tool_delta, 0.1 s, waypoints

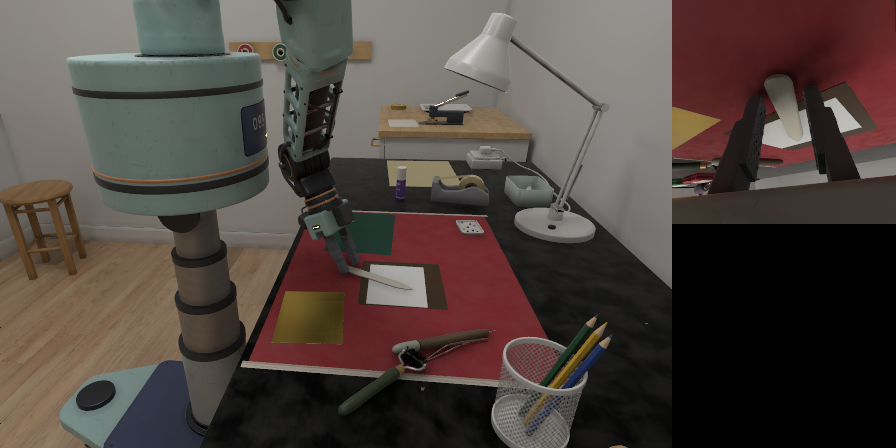R 27 414 710, 38 89 -25, 55 0 83, 30. Camera 418, 0 41 91, 100 1 0

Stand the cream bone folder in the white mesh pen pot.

R503500505500501498500
